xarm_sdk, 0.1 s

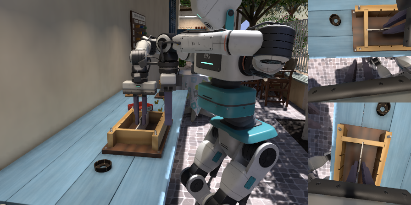R 483 55 76, 1 2 -100, 86 -50 0, 17. L 432 223 131, 0 0 -100, -39 -92 0, 21. Base. Camera 727 921 403, -32 -91 -26, -94 33 -1
right.set_servo_cartesian([482.9, 54.6, 75.6, -179.9, -1.2, 59.8])
right.set_gripper_position(110)
left.set_servo_cartesian([431.6, 223.2, 130.6, -179.9, 0.1, -23.3])
left.set_gripper_position(140)
base.move(0.0, 0.0, 0.0)

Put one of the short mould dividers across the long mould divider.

right.set_servo_cartesian([481.3, 47.0, 108.2, -180.0, -1.2, 59.3])
left.set_servo_cartesian([431.4, 223.2, 130.6, -179.9, 0.1, -23.3])
